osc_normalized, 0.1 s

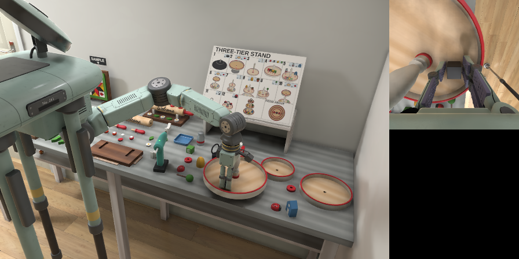R 404 -546 69, 1 1 -100, -100 -1 -1, 37. Base. Camera -504 -819 816, 79 36 -49, 42 -91 1

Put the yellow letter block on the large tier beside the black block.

[0.000, 0.000, 0.050, 0.001, 0.000, 0.014, 0.39, 0.000, 0.000, 0.000]
